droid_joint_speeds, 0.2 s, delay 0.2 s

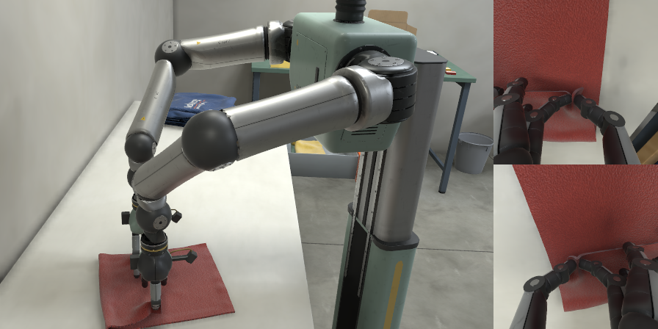R joints 83 15 -125 82 -53 -2 72, 513 -100 831, 0 -1 -100, 5 100 -1, 1, tips 0 -8 143, 23 78 145, 0 11 145, -23 78 145. L joints 84 16 -125 86 -53 -5 69, 502 104 834, 1 0 -100, 3 100 0, 1, tips 0 6 144, 23 -79 145, 0 -13 145, -23 -77 145. Torso joints 859. Base. Camera 548 1070 1625, -23 -88 -41, -97 23 5

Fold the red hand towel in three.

[0.01, 0.01, 0.01, 0.01, 0.00, 0.01, 0.01, 1.00, 0.000, 0.000, 0.000, 0.000, 0.000, 0.000, 0.000, 0.000, 0.000, 0.000, 0.000, 0.000, -0.02, 0.02, 0.04, 0.00, -0.04, -0.02, -0.02, 1.00, 0.000, 0.000, 0.000, 0.000, 0.000, 0.000, 0.000, 0.000, 0.000, 0.000, 0.000, 0.000, -0.003, 0.000, 0.000, 0.00]
